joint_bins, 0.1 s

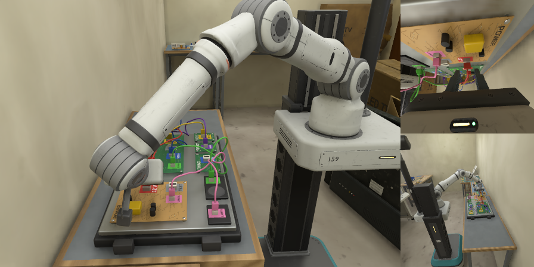R joints 55 62 65 -38 90 -41, 286 -556 94, -78 2 -63, -2 -100 -1, 34. Torso joints 551. Base. Camera 873 -448 468, -91 4 -41, 5 100 -1

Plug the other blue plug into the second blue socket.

129 123 128 130 132 127 72 128 128 128 128
